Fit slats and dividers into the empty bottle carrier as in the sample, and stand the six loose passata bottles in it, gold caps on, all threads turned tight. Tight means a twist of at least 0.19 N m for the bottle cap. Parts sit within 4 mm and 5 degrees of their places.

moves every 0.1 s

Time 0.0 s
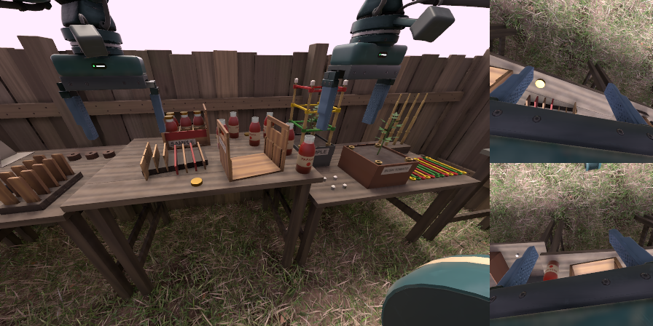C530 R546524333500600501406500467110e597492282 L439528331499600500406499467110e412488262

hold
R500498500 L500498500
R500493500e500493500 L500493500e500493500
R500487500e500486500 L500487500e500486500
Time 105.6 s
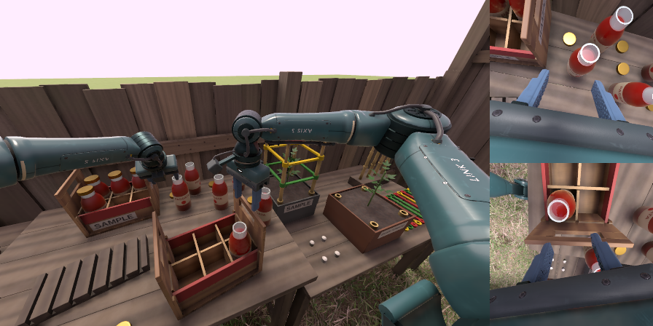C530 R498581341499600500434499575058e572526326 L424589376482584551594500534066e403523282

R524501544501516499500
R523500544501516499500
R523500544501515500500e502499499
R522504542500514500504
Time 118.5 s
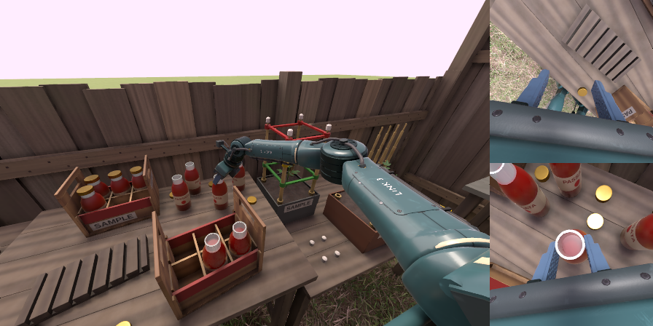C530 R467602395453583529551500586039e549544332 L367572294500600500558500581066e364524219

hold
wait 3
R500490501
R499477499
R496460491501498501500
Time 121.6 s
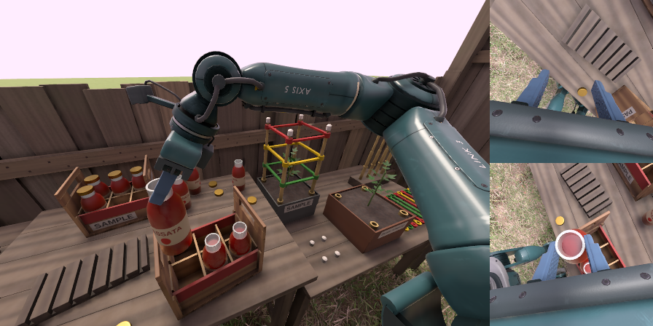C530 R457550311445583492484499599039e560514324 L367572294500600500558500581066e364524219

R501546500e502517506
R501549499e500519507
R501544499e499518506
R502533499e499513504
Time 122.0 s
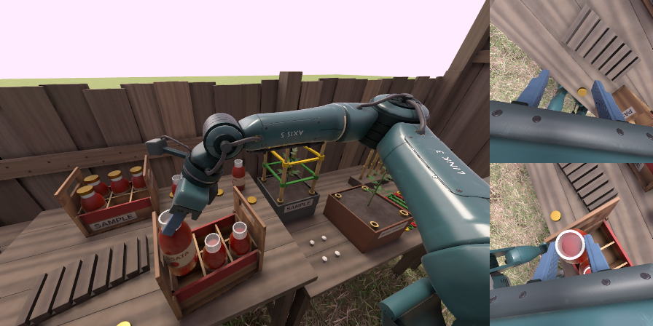C530 R457571311445583492484499599039e561522327 L367572294500600500558500581066e364524219

R501522500
R501515500
R501514499
R501516499
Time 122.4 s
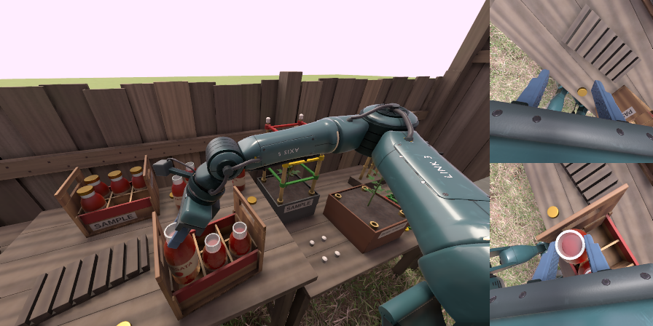C530 R457580311445583492484499599039e560526328 L367572294500600500558500581066e364524219

R501521500
R501528500
R501535499
R501530499e494513502
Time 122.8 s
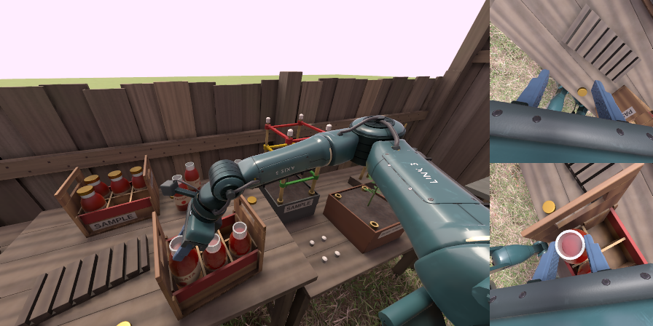C530 R457592311445583492484499599039e559533330 L367572294500600500558500581066e364524219

R501521500e495508501
R500512500
R501509499
R501504500
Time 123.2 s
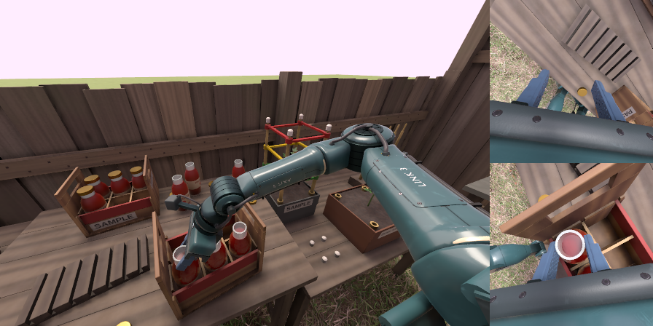C530 R457600311445583492484499599039e558536330 L367572294500600500558500581066e364524219

hold
hold
R500502499500500500515
hold
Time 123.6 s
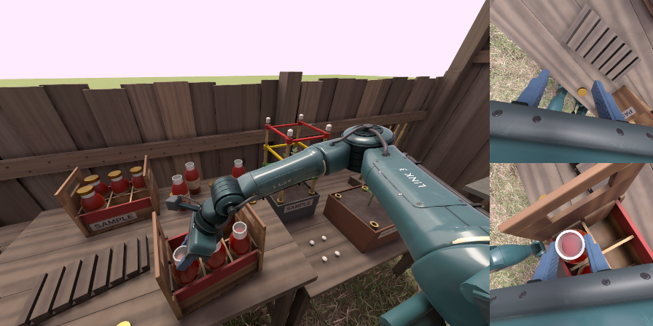C530 R457600311445583492484499599039e558536331 L367572294500600500558500581066e364524219

hold
hold
R500498500
R500489500
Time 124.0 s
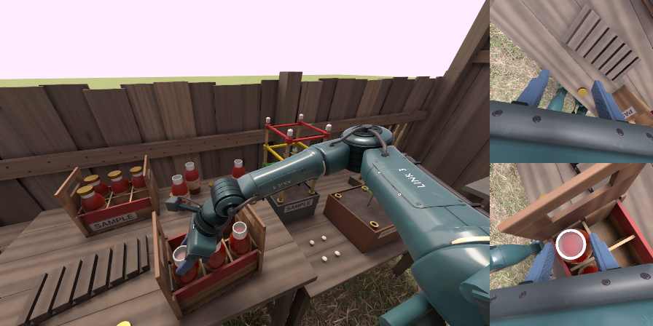C530 R457600311445583491484499599054e558536331 L367572294500600500558500581066e364525219

R500478501
R500467501
R500460500
R500465500
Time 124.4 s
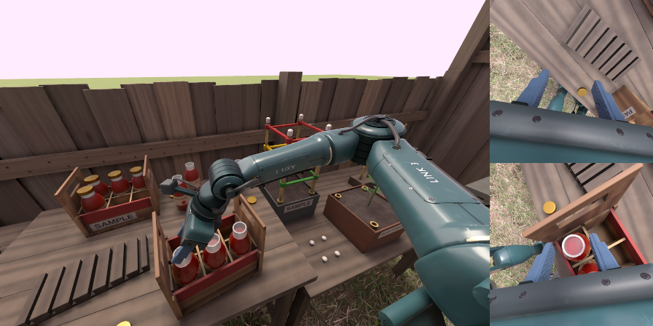C530 R457587311445583492484499599054e560530329 L367572294500600500558500581066e364524219

R500475500e501484496
R500487501e501491498
hold
hold
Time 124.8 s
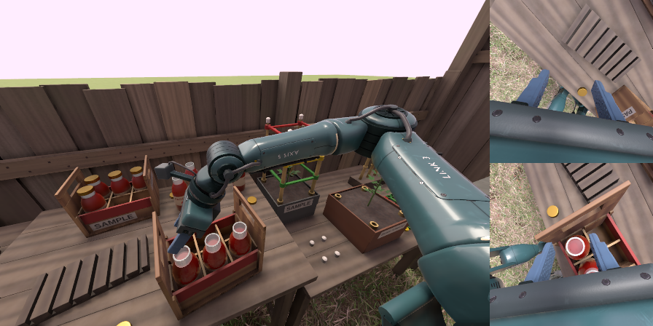C530 R457581311445583492484499599054e560526329 L367572294500600500558500581066e364524219

hold
hold
B508500500
B522501500
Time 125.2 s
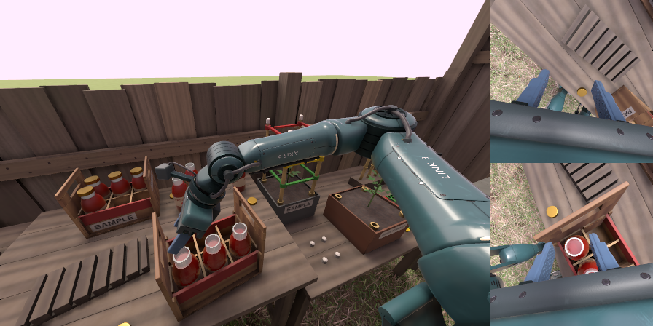C530 R457580311445583492484499599054e560527328 L367572295500600501558500581066e364525219

B538501500
B550501500
B556501500
R500500500 B556502499
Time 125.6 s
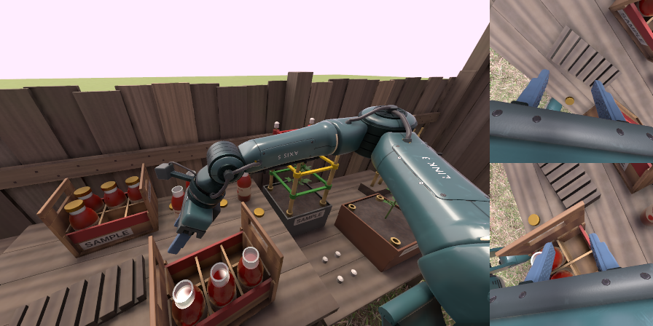C530 R457581311445583492484499599054e561527326 L367572294500600500558500581066e365525216

B551502499
B541501500
B528500500
B512500500
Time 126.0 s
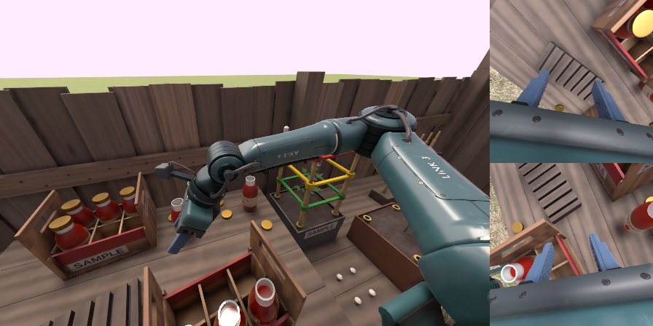C530 R457581311445583491484500599054e561526327 L367572294500600500558500581066e365524218

hold
hold
R506500510500504499500 B501500500
R512501524500508497503
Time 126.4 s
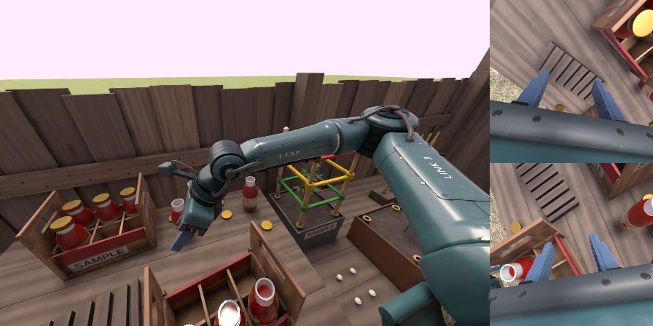C530 R458581314446584494488500599054e561527328 L367572294500600500558500581066e364525219

R519501537500513496500
R524501544500516495503
R527500549500518494500
R527501550500519494500
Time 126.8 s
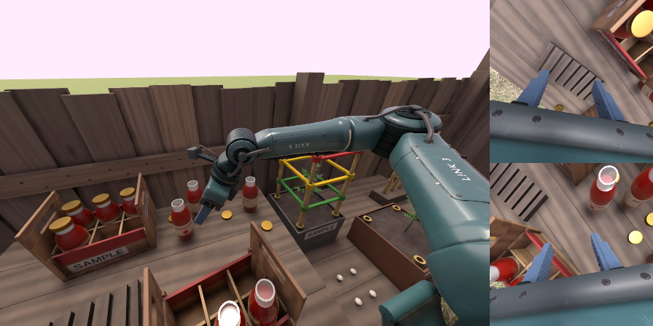C530 R469581333452588506512500599058e569526327 L367572294500600500558500581066e364525219

R527501551499519494500e512495495
R528501550499519494503
R528501550499519494500
R528501550498519495500
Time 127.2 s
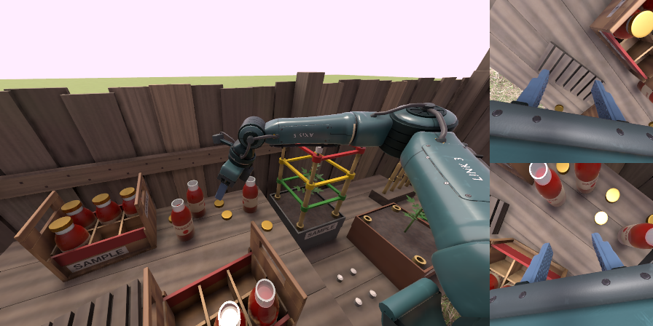C530 R481581355463591516539500592061e573525325 L367572294500600500558500581066e364525219

R528501550498519495500
R529501549498519494503
R528501548497519495500
R527501548497518495500
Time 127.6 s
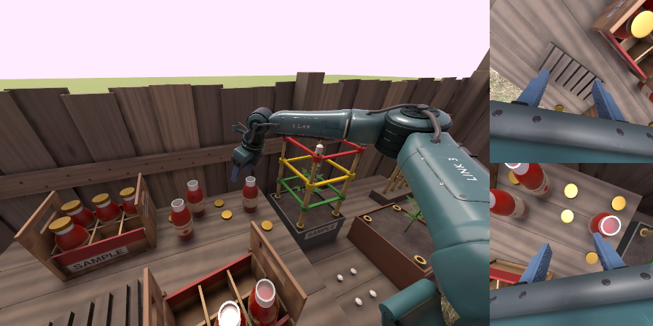C530 R493581376474595520564501577064e571526326 L367572294500600500558500581066e364524219

R527504546497518495500
R523507541497516496500e483502505
R514514526498510498500
R506518511500504499503
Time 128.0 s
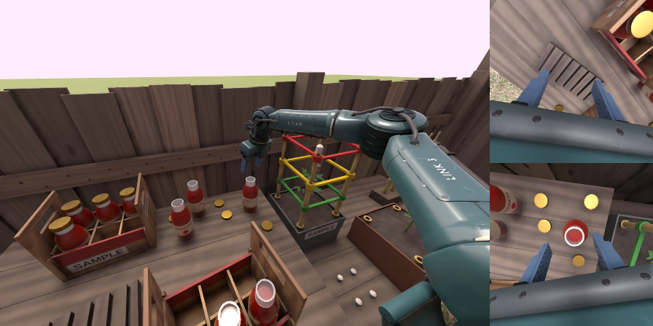C530 R501586390483596520577501564064e565527328 L367572294500600500558500581066e364524219

R502513502
hold
hold
hold
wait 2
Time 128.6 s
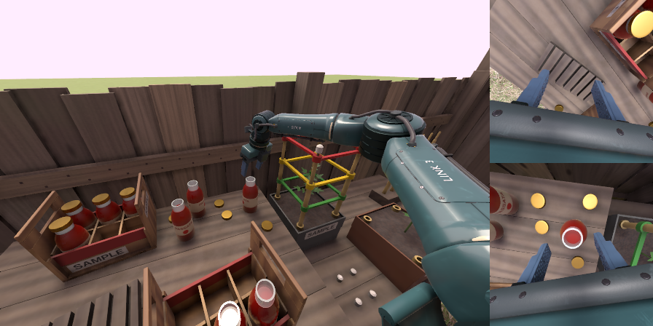C530 R501588390483596521577500564067e565529328 L367572294500600500558500581066e364524219

R499511500500500500493
R499522501
R499527501499500500500
R500523501
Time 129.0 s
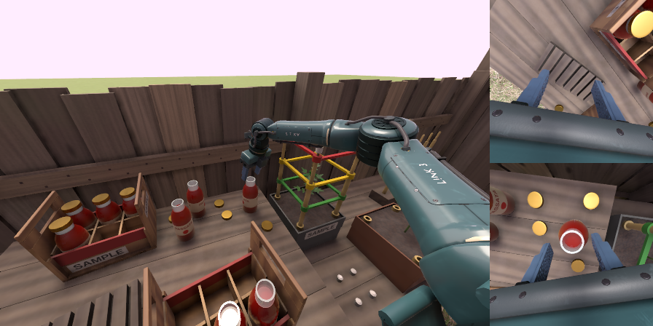C530 R501595391483596520577500564060e565532329 L367572294500600500558500581066e364524219

R500521500
R500519499
R500511499
hold
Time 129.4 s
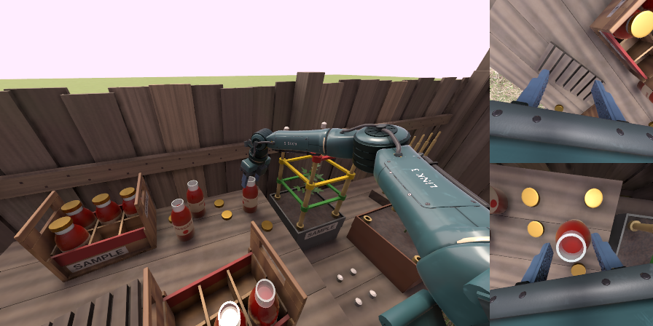C530 R501603391483596520577501564060e564536329 L367572294500600500558500581066e364524219

hold
R500500500500500500460
R500500501500500500460
R500500501500500500460
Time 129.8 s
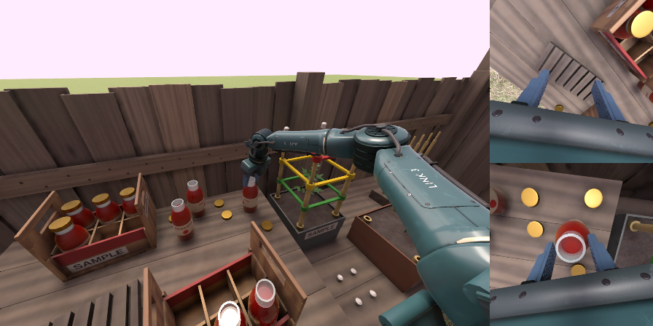C530 R501603391483596520577500564045e564536329 L367572294500600500558500581066e364524219

R500500500500500500460
R500500499500500500460
hold
hold
hold
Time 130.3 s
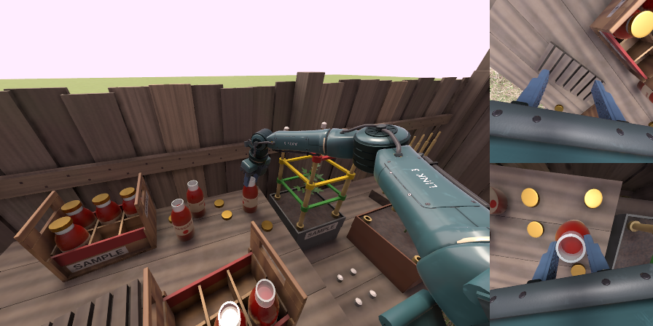C530 R501603391483596520577500564038e564536329 L367572294500600500558500581066e364524219

R500488500
R500474500
R498454502
R499442500
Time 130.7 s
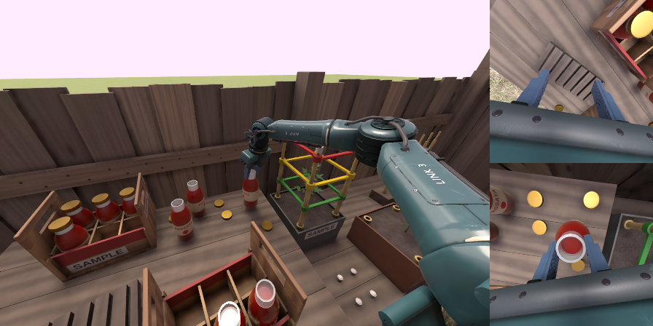C530 R501591391483597519577501564038e564532328 L367572294500600500558500581066e364524219

R499438500e499473495
R500440500e497473494
R499440498e496475494
R499441494501498501500e498477493
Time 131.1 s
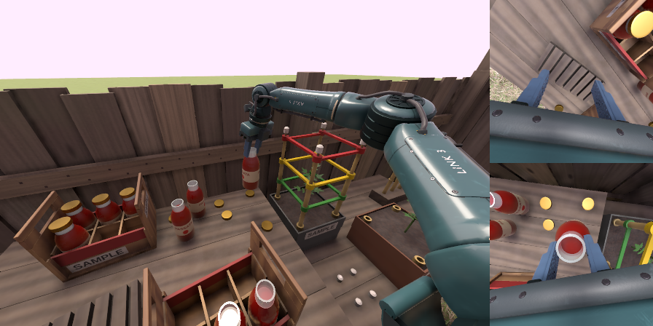C530 R501566390483597519577501564038e563521326 L367572294500600500558500581066e364525219

R498443486501494501500e501477492
R499447477501491500500e506479490
R497456464501487500500e514482488
R497467454500484501500e521486488
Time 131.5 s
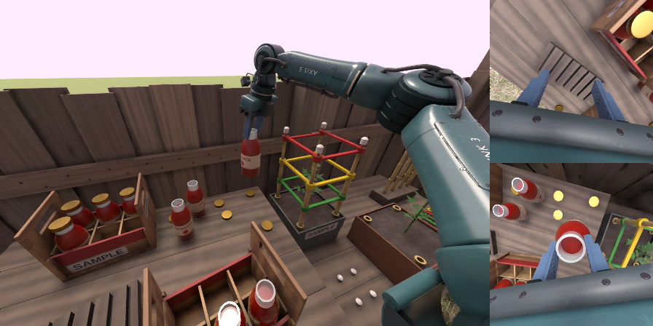C530 R500546378480596518566500575038e566512322 L367572294500600500558500581066e364524219

R497479446500481501500e526492488
R498488444500479500500e526496489
R497495442500479500500e523500490
R496497441500479500500e520501491
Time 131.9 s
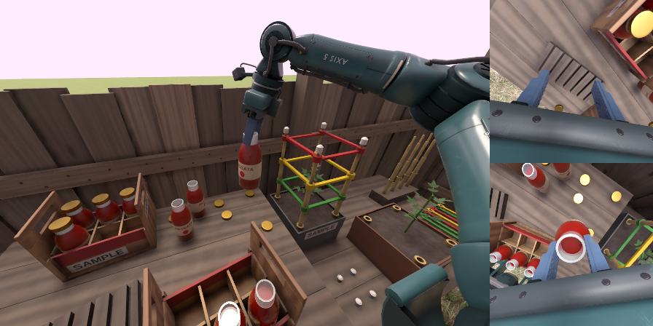C530 R499542354476596511540500592038e576510317 L367572294500600500558500581066e364524219

R496498440500478500500e517501492
R497498441499478501500e514500493
R497498441499479501500e512500494
R497498441500479500500e508499495
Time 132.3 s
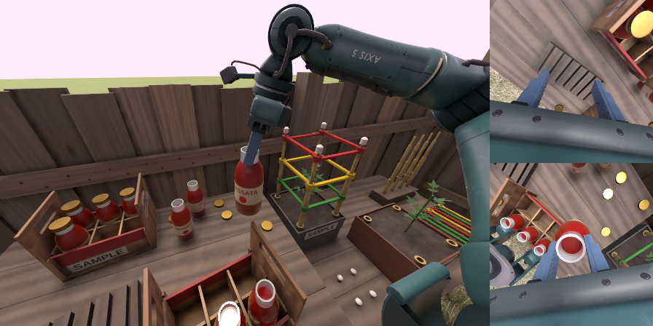C530 R498542328473596503509500600038e583510314 L367572294500600500558500581066e364525219

R497498442500479500500e504497496
R497500446499480500500e502496497
R498506463499486501500
R499511480500493501500
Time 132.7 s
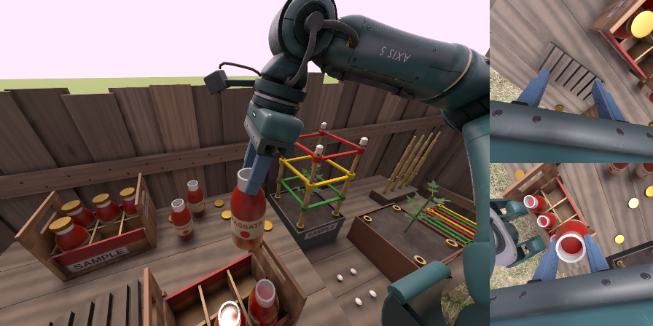C530 R497544309473596496485500599038e584509313 L367572294500600500558500581066e364525219

R499508492500497500500
hold
hold
R500498500
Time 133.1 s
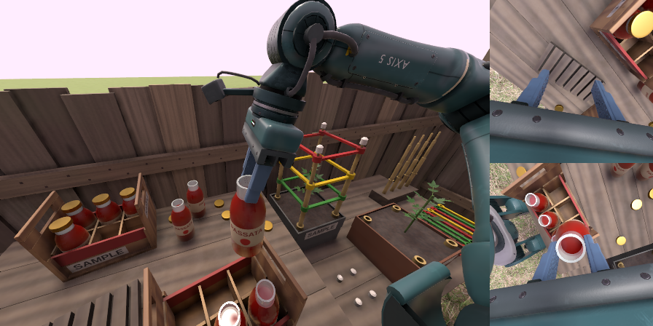C530 R497545308474596496483500599038e584510314 L367572294500600500558500581066e364525219

R501500501
R500510502
R500522502500500501500
R500536501
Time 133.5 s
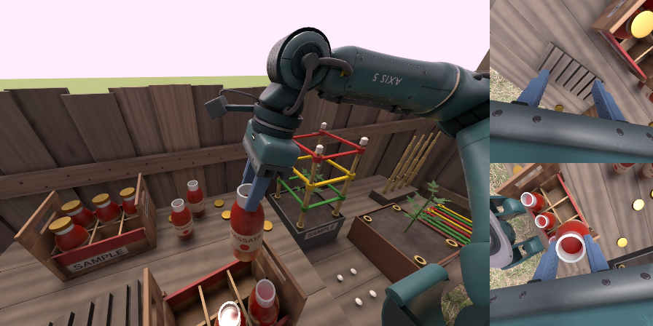C530 R497553309473596496483499599038e585513314 L367572294500600500558500581066e364525219

R500545501
R500548500e503517506
R501544500e502515505
R501533499e500512504
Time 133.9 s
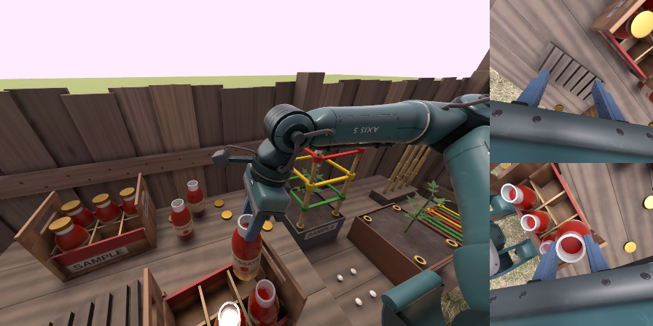C530 R496573309473596496483499599038e586520317 L367572294500600500558500581066e364525219

R501522499e500508503
R500515499e500506502
R500514500e500506502
R500516500e499508503
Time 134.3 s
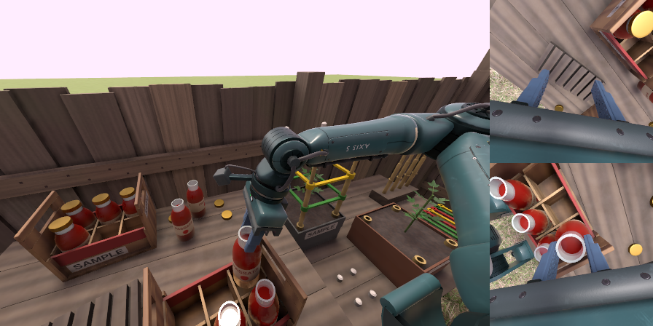C530 R496581309473596496483499599038e586524318 L367572294500600500558500581066e364525219

R501520500e499508503
R501528499e498511504
R501534499e498515505
R500529499e497514505
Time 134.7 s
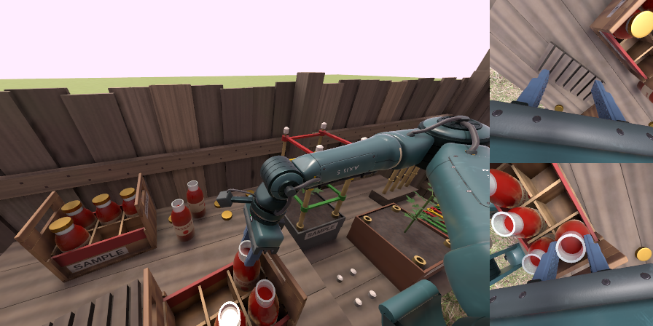C530 R496595309473596496483499599038e585530320 L367572294500600500558500581066e364525219

R500520500e497508503
R500513500e498506502
R500509500e499504501
Re499501500
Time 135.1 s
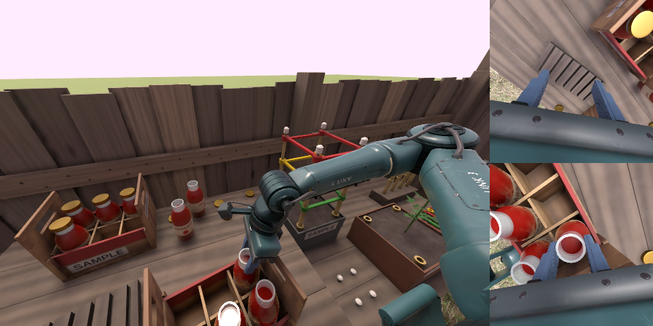C530 R496601309473596496483500599038e584533322 L367572294500600500558500581066e364524219

R501500500
hold
hold
R501502500500500500515
hold
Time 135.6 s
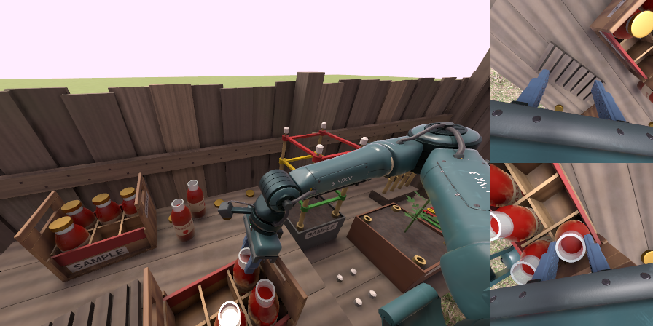C530 R496601309473596496483499599043e584533322 L367572294500600500558500581066e364524219

hold
hold
R500494499
R500484500
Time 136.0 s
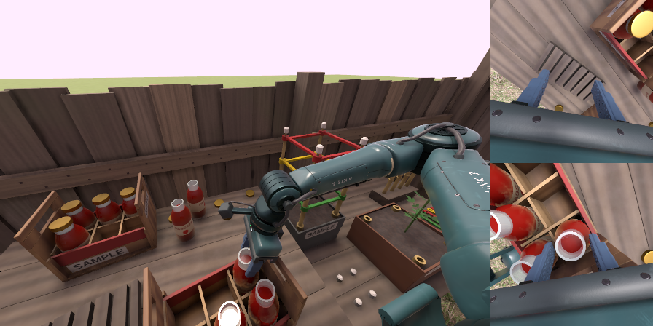C530 R496600309473596496483500599053e584532321 L367572294500600500558500581066e364524219

R496475505500502500500
R489471514500506501500
R480477526499511503503e489488503
R472489537499515505500
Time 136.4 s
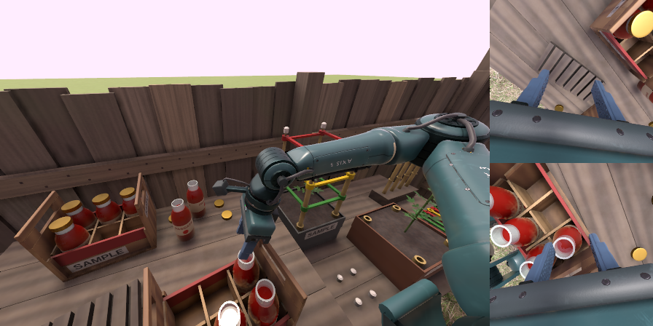C530 R492590315470595498492500600053e582528322 L367572294500600500558500581066e364524219

R468498543500517505504
R468501544501518505500
R467500544501518505500
R467500544501518506500e473500509
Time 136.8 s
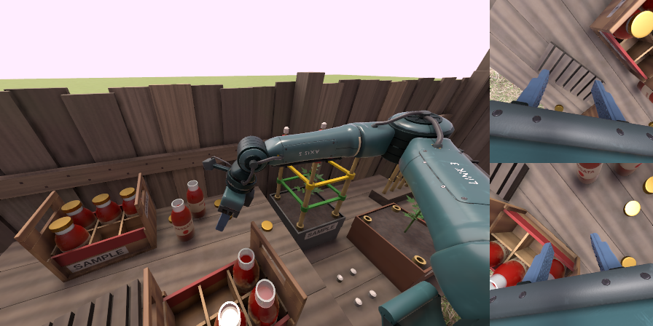C530 R478589334464593506518500598057e572529326 L367572294500600500558500581066e364525219

R467500545502518506503
R468500545503518505500
R468501545503518505500
R468500545503518505500
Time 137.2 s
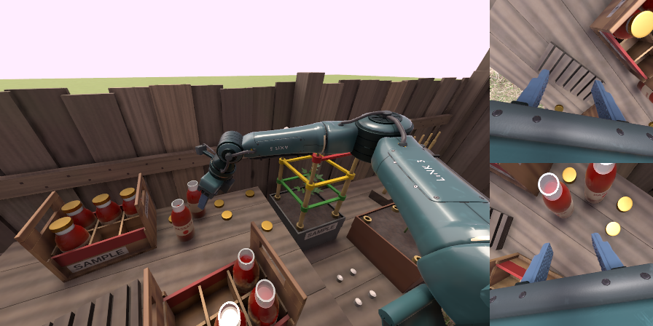C530 R464589353460590519543500590060e559529329 L367572294500600500558500581066e364525219

R468500546503518505503
R468500545504518505500e460503502
R470500544504518505500e460504500
R471499543504517504500e460506497
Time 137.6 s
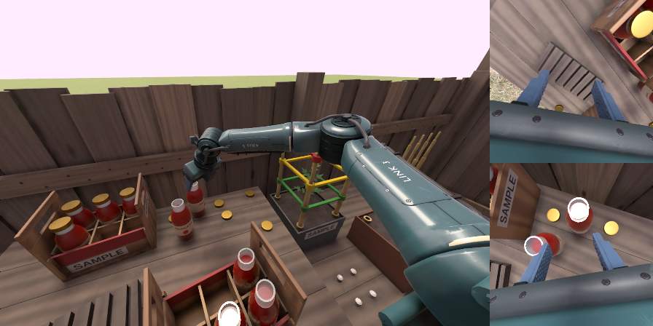C530 R451588372461586533565501576063e543531330 L367572294500600500558500581066e364525219

R475500537504515503500e461508496
R482500527503511502500e470505495
R490500516502507502503e482504497
hold
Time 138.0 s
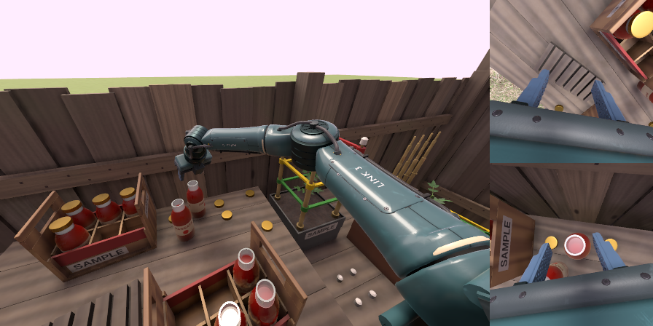C530 R443588384464583542577501564064e530534329 L367572294500600500558500581066e364524219

hold
R499500500
hold
hold
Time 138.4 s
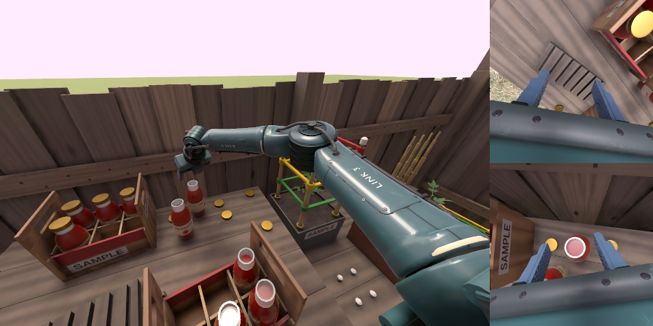C530 R442588385464583543577501563066e529534329 L367572294500600500558500581066e364524219

hold
R500511500500500500493
R500521500
R500525500
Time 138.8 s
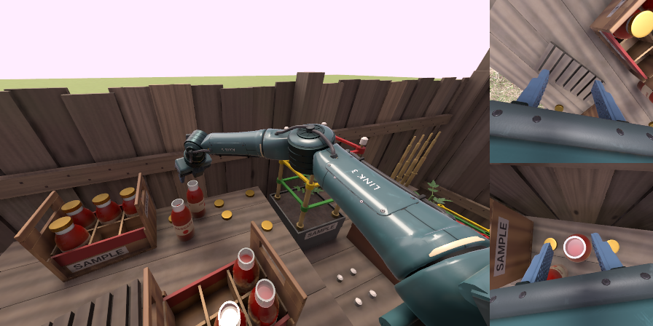C530 R442592385464583542577501563059e529536329 L367572294500600500558500581066e364524219

R501523500
R501521500
R500519500
R500511500
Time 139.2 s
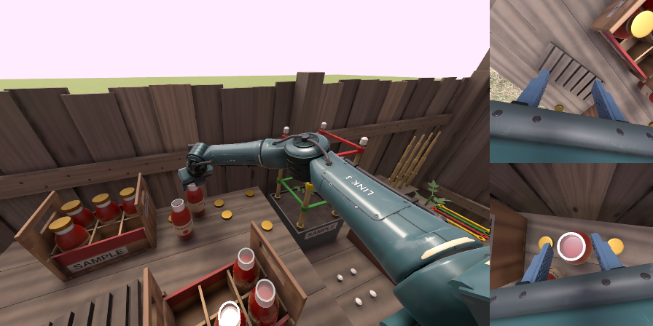C530 R442602385464583542577501563059e528541329 L367572294500600500558500581066e364524219

hold
hold
R500500500500499499460
R500500500500499499460
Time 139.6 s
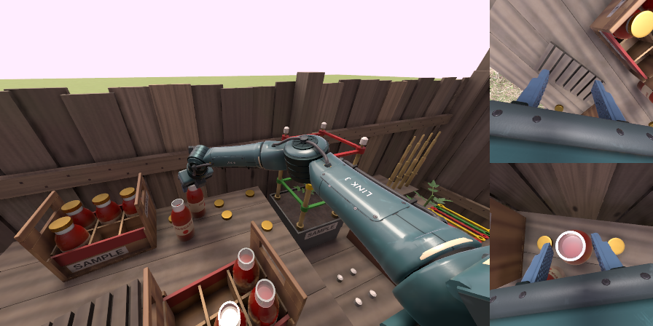C530 R443603385464583542577501564057e528541329 L367572294500600500558500581066e364524219

R500500500500500500460
R500500500500501500460
R499500500500500500460
hold
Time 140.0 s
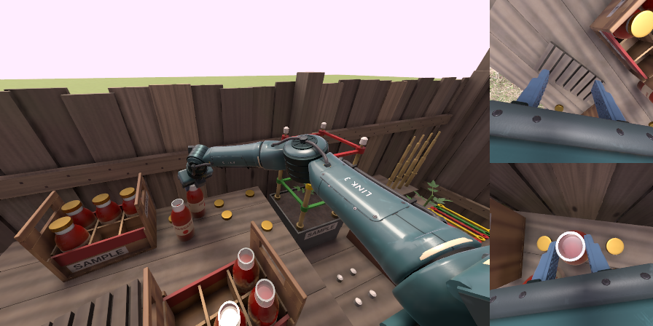C530 R443602385465583543577500563039e528541329 L367572294500600500558500581066e364524219

hold
hold
R500490500
R500477500
R499458501
